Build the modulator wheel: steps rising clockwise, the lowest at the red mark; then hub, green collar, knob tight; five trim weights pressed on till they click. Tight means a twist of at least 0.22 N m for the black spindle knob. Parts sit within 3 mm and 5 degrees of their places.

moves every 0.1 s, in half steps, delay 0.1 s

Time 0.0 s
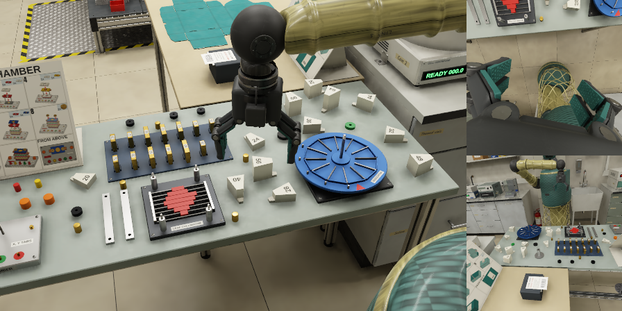C540 R506637415500600500599500489112e627573420

hold
B501500504
B505500513
B511500525
R497502503 B516501538
B520501549
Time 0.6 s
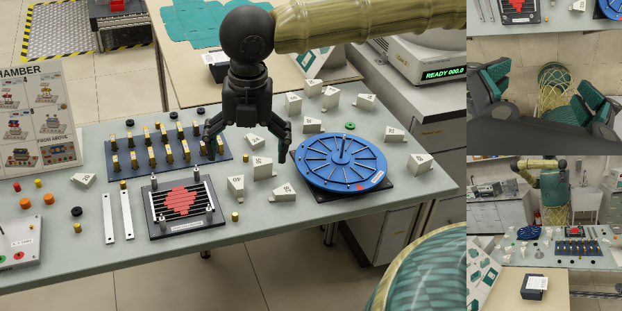C540 R501637415499600500600501494112e623573425

B524501557
R497500500 B527502564
B529502571
B530502573
R499500498 B531502574
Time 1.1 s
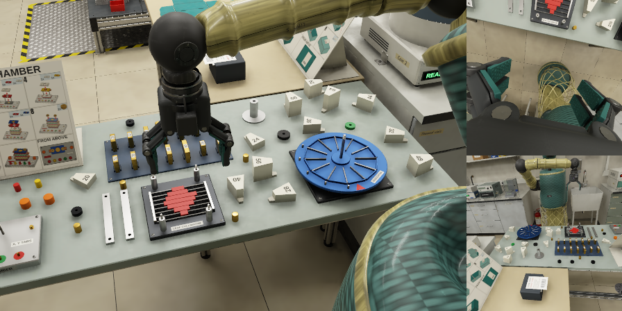C540 R473637409500600500598500519112e591573447

B530502572
B529502569
B527502563
B523501554
B518501544
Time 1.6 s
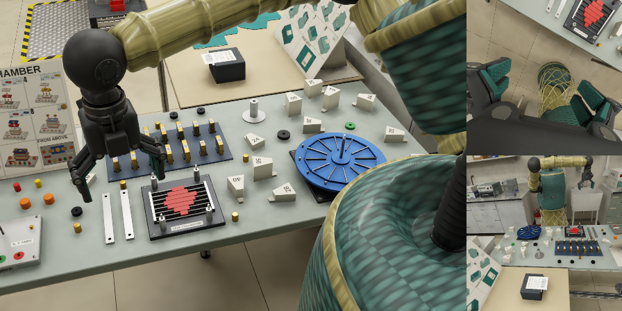C540 R447637396500600500590500544112e550573463

B514501534
B509501521
R501500502 B504500509
R504498502
hold
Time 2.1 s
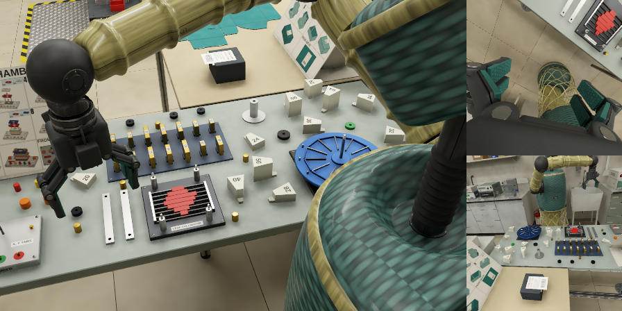C540 R439637390500600500586500551112e533573467

hold
hold
hold
hold
R495500512500504500460
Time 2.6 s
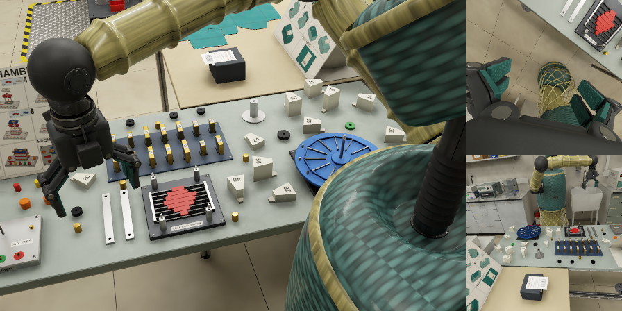C540 R440637390500600500586500551112e533573467

R485502529500508500460
R470514554500514500460
R460530576500520500472
R453548590500524500500
R453562593500526500500
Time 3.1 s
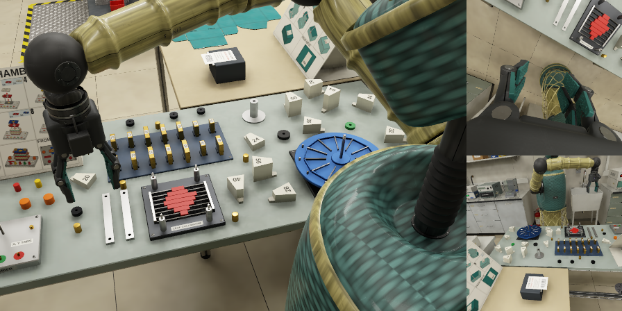C540 R431643407500600500593500538066e533578471

R453572593500524500500
R453576590501524502500
R453578590501524502500
R453578590501524502500
R452578591501526502500
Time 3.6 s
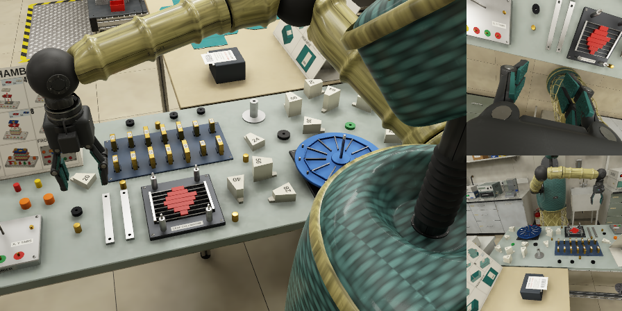C540 R419662430500600499598500517066e530588475

R453576590501526502500
R453576590503524500500
R453576590503524500500
R452576589501524502500
R452578591501526502500
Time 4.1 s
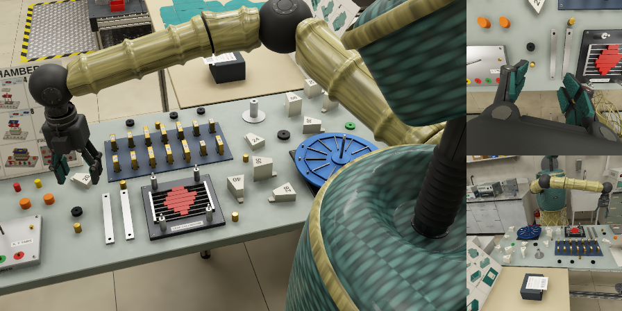C540 R406683455501600499600499493066e523604476

R453576590503524503500
R452576589503524503500
R454574584501524502500
R459568578503522500500
R469548556504516502500
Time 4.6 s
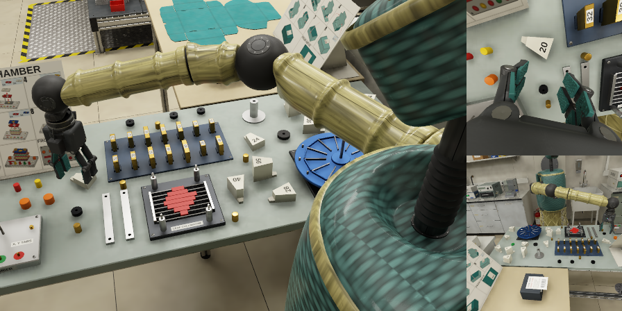C540 R392705482501600499595498469066e510627470

R480528533503508503500
R490512516503504503500
hold
R498500501
hold
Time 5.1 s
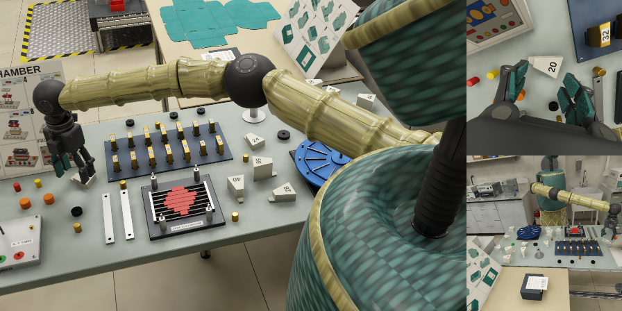C540 R390709486500600500594500465066e507631467

hold
hold
R501514502500496500500
R504526505500492500500
R503534503500492500500
R501534502
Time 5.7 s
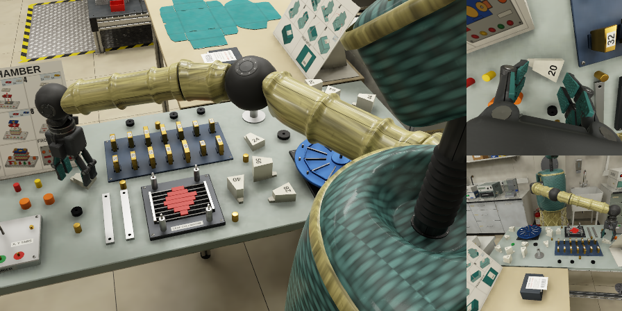C540 R390713487500600500595500468066e507633467

R500524500
R500510500
hold
hold
R500498500500500500476
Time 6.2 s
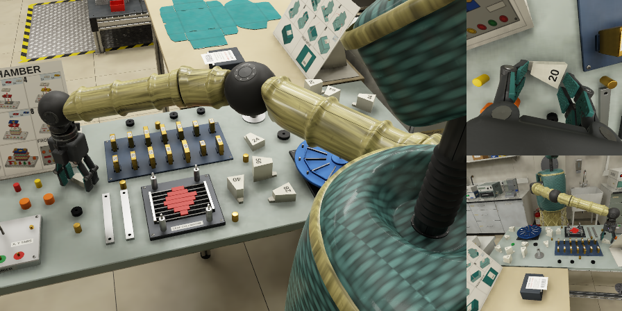C540 R390717487500600500595500469066e507636467

hold
R500500500
hold
hold
hold
R500490500
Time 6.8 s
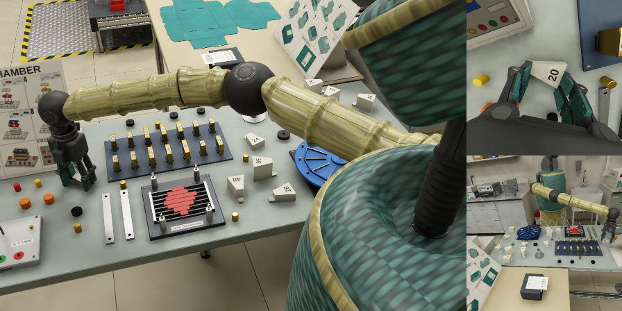C540 R390717487500600500595500469052e506636467

R503476500
R510454499500502500500
R521438497500504500500e525446520
R548430498500508500500
R575434499499512498500
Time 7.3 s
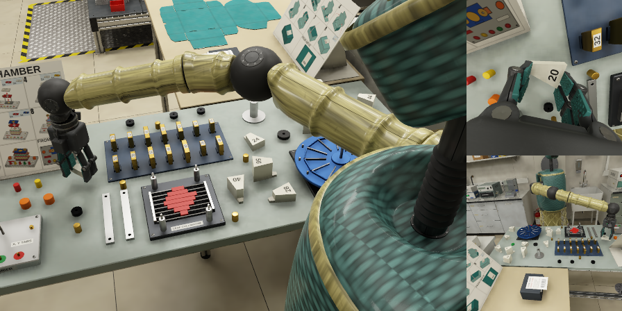C540 R394706487500600501594501467052e510628470

R598452498497514500500
R611470497497518500500
R618486496496520498500
R618496496497518497500
R618502496497518497500
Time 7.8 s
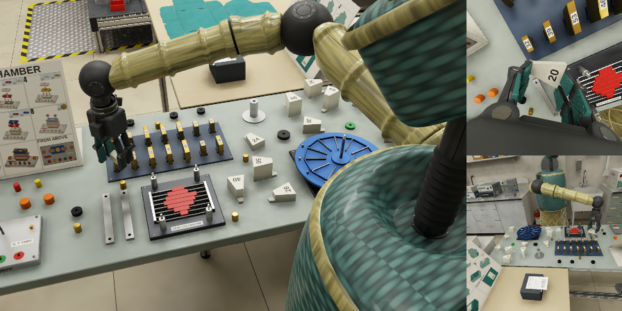C540 R422697486499600501588501453052e536611487

R618500496497518497500
R618500496499520498500
R618500496499520498500
R617500495499518498500
R618500496497518497500
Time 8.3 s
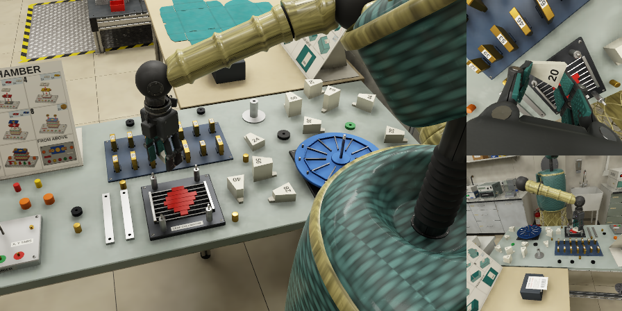C540 R454697486499600501578501438052e566602497

R618500496497520497500
R618500496499520498500
R618500496500518497500
R617500495499518498500
R617500495499520498500
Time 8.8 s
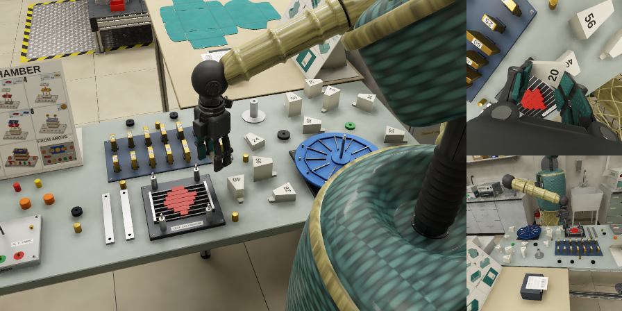C540 R486697485499600500566501425052e595597500

R620500495499520498500
R618500496499518498500
R618500496500518497500
R617500495500520497500
R617500495499520498500
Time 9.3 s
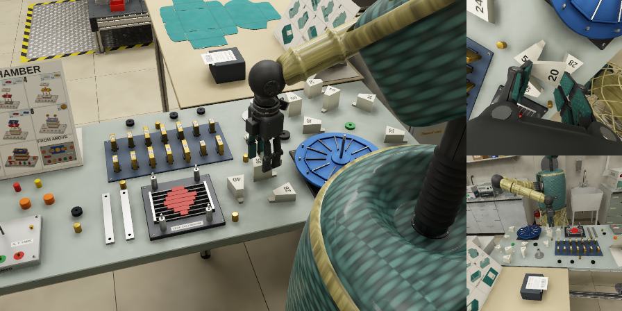C540 R519697484499600500551501414052e627596497

R617500495499518498500e625526464
R618500496500518497500e627534457
R616502498500520497500e627538449
R614504495497520497500e622548443
R605512494499516498500
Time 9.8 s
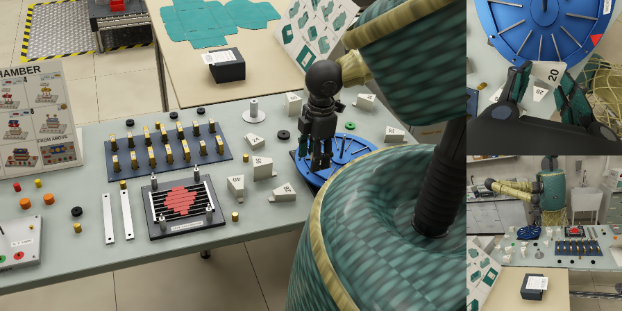C540 R551697483499600500535501406052e663603485

R591522496500514497500
R562524499500510497500
R534520500500506497500
R516514500500504497500
R507506499
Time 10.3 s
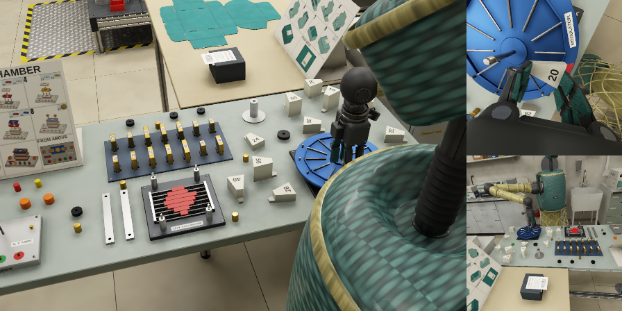C540 R569702483500600500525500403052e686616473

hold
hold
hold
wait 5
R497498500
hold
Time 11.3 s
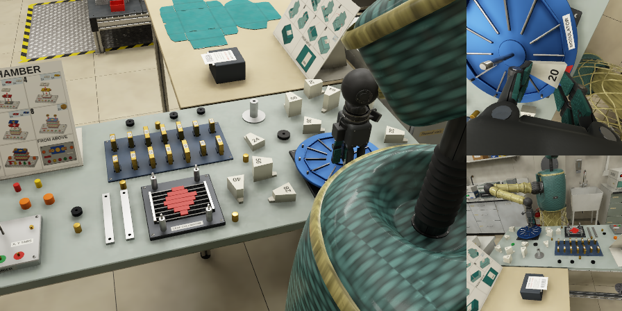C540 R569703483500600500525500403052e686617472

hold
R499500498
hold
R503502500
R507506502500498500500
R508510503
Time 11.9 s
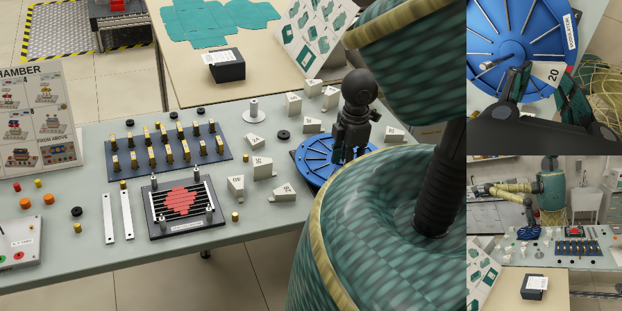C540 R570703483500600500526500403052e687617472

R504512502
R500514500
R499516498
R500514500
R500510500
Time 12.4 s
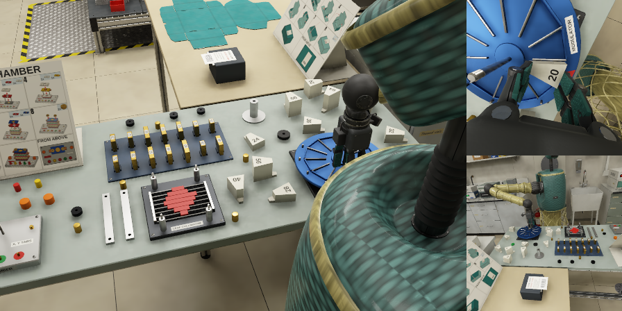C540 R571707484500600500526500403052e686618472

R499506498
hold
hold
R499502498500500500511
hold
hold
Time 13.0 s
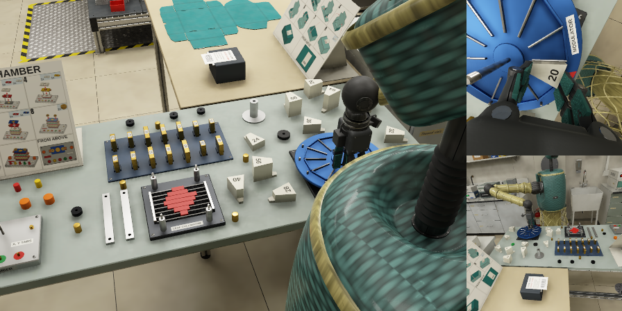C540 R571708484500600500526500403053e686618473

hold
R500496500
R500488500
R499478498
R499458498
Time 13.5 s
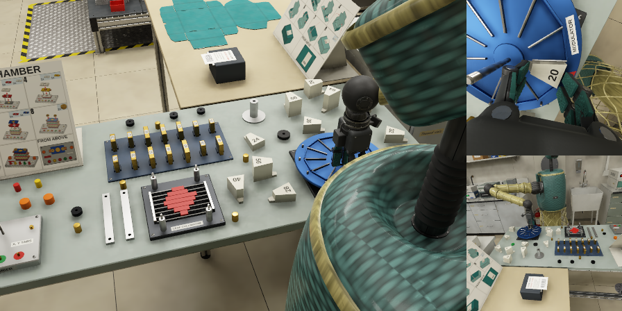C540 R571707484500600500526500403063e686618472

R498438501502500499503
R497426500
R494424502500498500500
R482436513
R467452523499494498500e466466521
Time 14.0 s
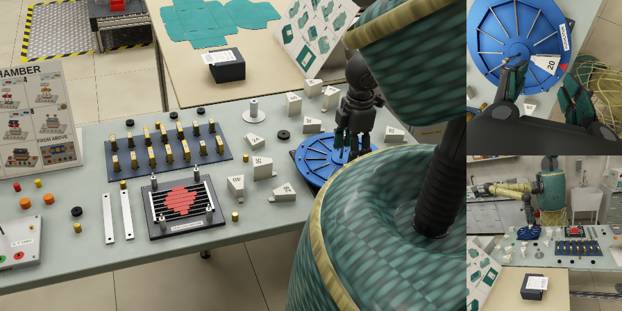C540 R570691484500600501527501404066e689614470

R445474537499490498500
R429490550500488500500
R422496554500488500500
R419498556500488500500
R418500557501486502500
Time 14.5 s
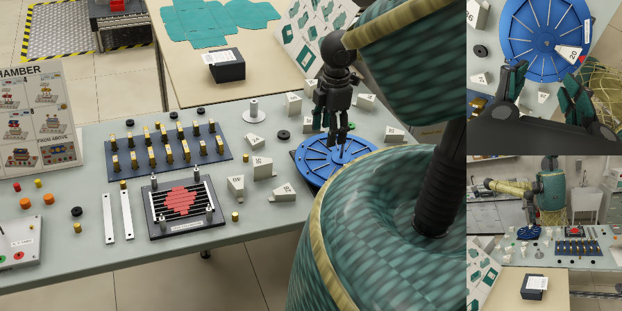C540 R555684495501600500535500406066e672602480

R418502557501486502500
R419510559501486502500e413490540
R420520558501486502500
R423538555501488502500
R426550552501488502500
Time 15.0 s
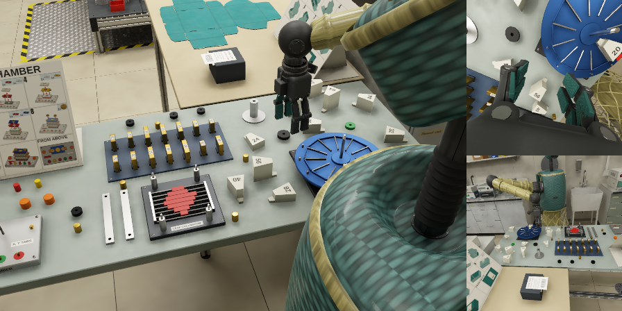C540 R533686510501600499547499412066e647596491

R431562549501488502500
R434566546501488502500
R440566544501490502500
R446560541503490503500
R458546531
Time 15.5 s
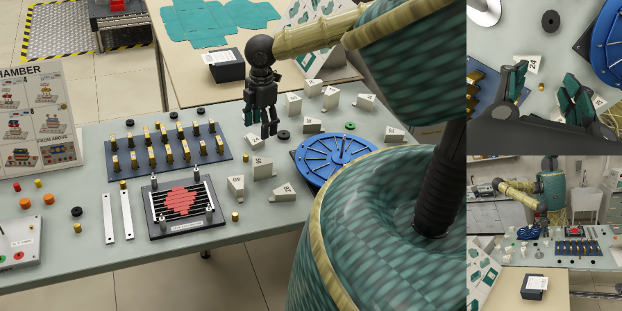C540 R514702524501600499556498417066e623602500

R474530519503496500500
R488514508
hold
hold
hold
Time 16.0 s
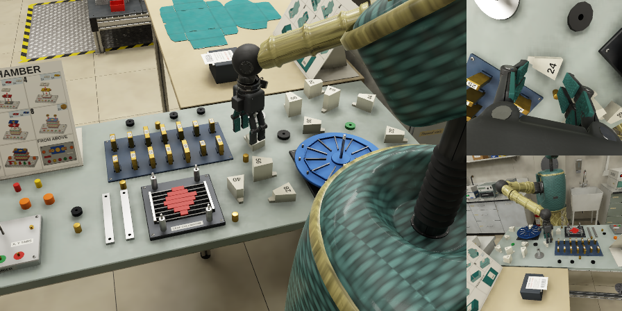C540 R507709528501600500559499420066e615606502

hold
R501512502
R503526503500502500500
R503534503
R501534502
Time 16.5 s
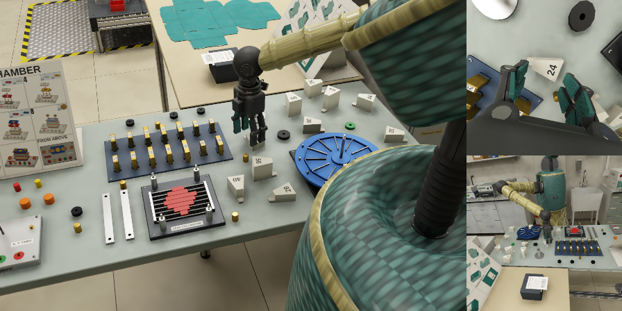C540 R507712529500600500559500419066e615607502

R500524500
R500510500
hold
hold
R499500498500500500476
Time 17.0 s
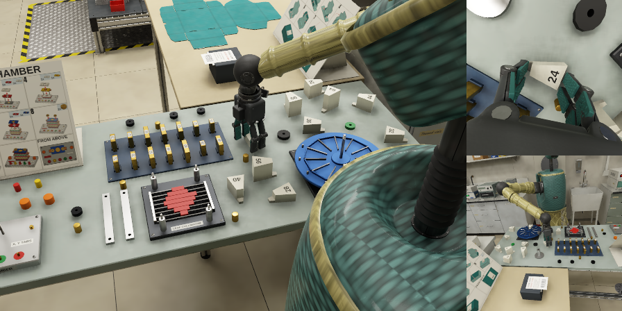C540 R507717529500600500559500419066e614610503

hold
hold
R500498500
hold
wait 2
R499488498
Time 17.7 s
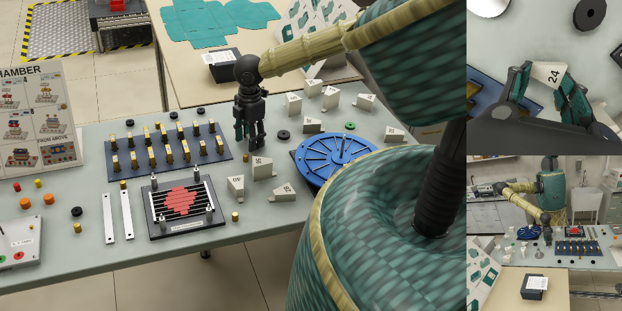C540 R507717529500600500559500419052e614610503

R500474497500502500500
R508452493500504500500
R517434486500508500500
R536428469500518500500
R555436453500526500500e573468477
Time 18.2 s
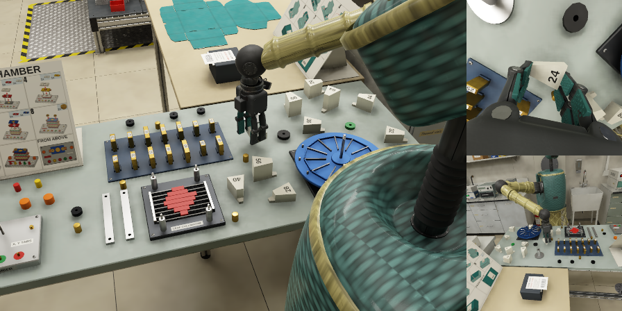C540 R509707528500600500556500417052e618605501

R570456443499532498500e584478475
R579476438499536498500
R580490434499538498500
R580496431499538498500
R579498432499538498500
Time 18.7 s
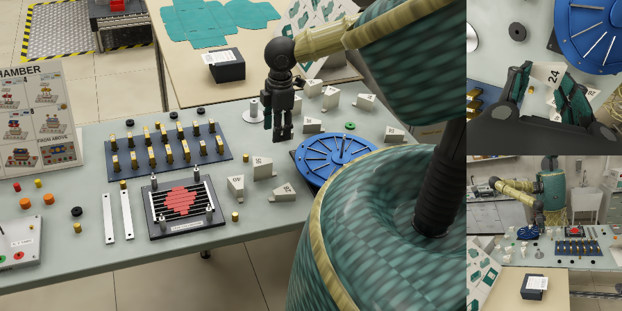C540 R528697513500600501528501404052e641599494

R580500434497538500500
R580500434499538498500
R580502434499538498500e587526460
R574504439499536498500e582534461
R564508445499532498500
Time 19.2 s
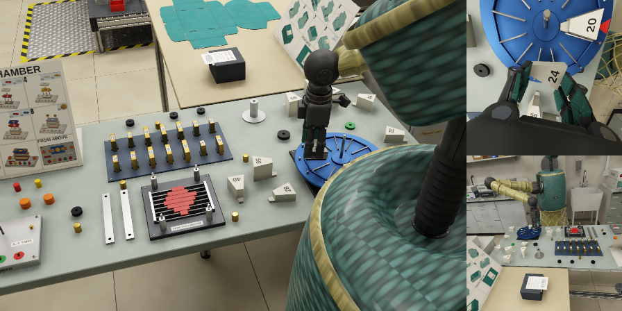C540 R551697495499600501492501400052e665602484

R546514461497522497500
R527518477497512497500
R511512491499506498500
hold
hold
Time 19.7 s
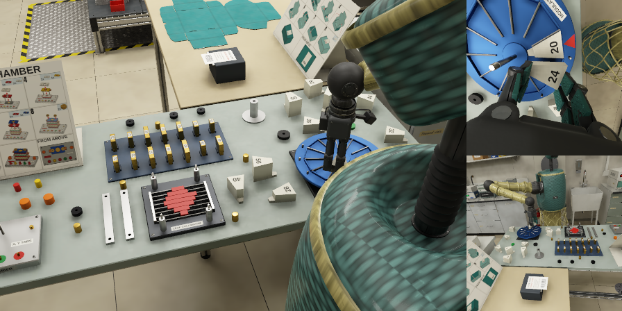C540 R562700486500600500474500403052e677608478

hold
hold
R499504498
R500510497
R502520499
R502528499
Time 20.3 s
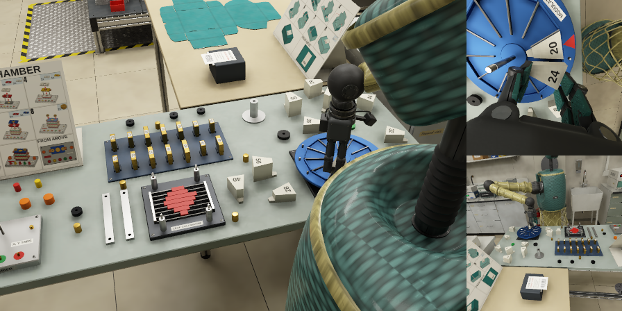C540 R562701486500600500474500403052e677608478

R499526498503500500500
R499518498
R499510498
R500506500
R500504500
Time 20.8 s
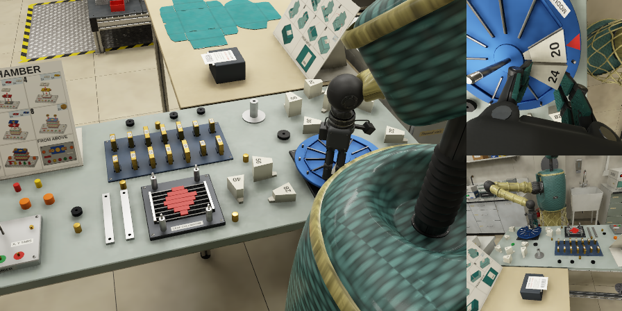C540 R562707485500600501474501403052e675610479

hold
hold
R499500498500500500511
hold
hold
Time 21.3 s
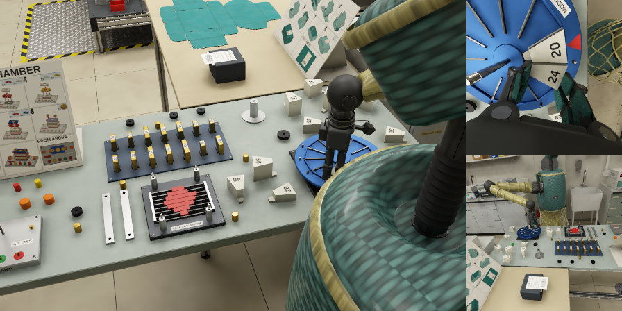C540 R562708486500600501474501403057e675610479

hold
R499494498
R500484500
R497472497500502500500
R492462497500506500500
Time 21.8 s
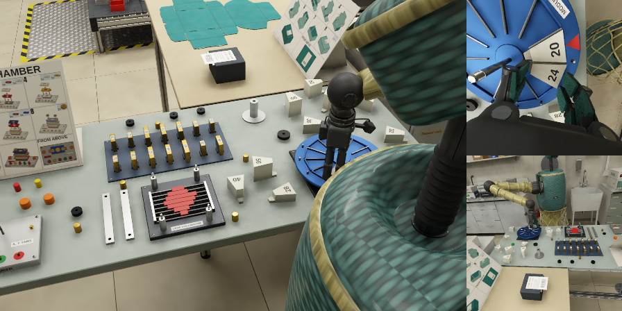C540 R562706485500600500474500403063e676609479

R475466490500520500503
R453484479500540500500
R433496471499556498500e423464539
R419500464499568498500e404462545
R414504461500574500500
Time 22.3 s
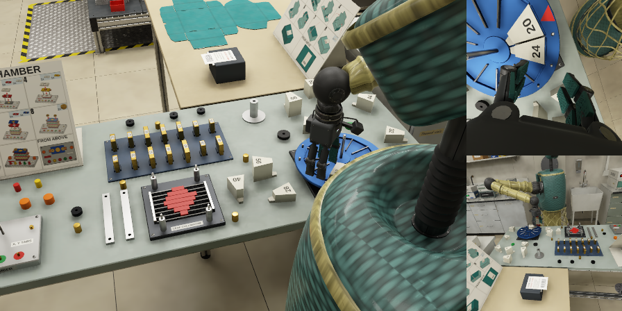C540 R548700479501600500436500423066e660600486

R412520459501574502500
R419532461501572502500
R441532471498552501500
R466524485498530501500
R486512493500514503500
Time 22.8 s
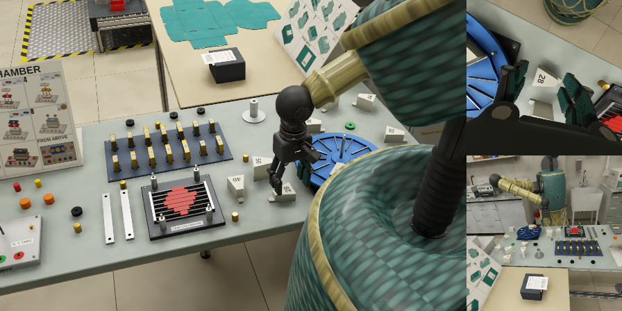C540 R530707471501600500406501465066e636594494

R495504497
hold
R499500498500500500500
R500500500
hold
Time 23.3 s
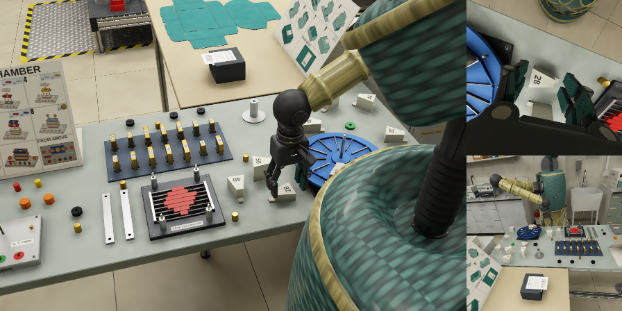C540 R529708470500600500405500469066e633595495

hold
R500502500
R499514498500498500500
R500528497500496500500
R500538497500496500500e489524512
R499538498
R500526500
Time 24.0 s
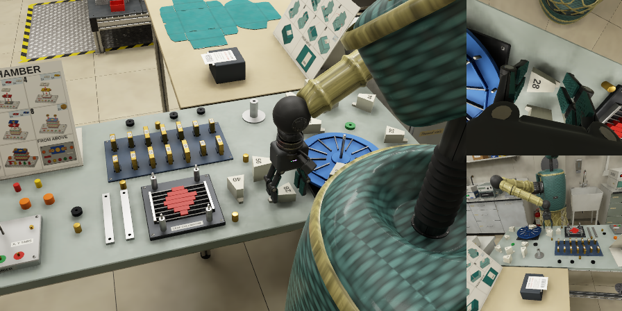C540 R529713470500600500406500467066e631598497

R500512500
hold
R500500497
R499500498500500500476
hold
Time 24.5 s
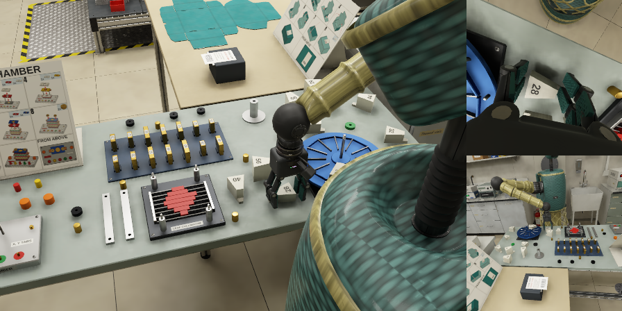C540 R529717470500600500406500467066e630600498

hold
hold
hold
hold
R500490500
R502476499500498500500
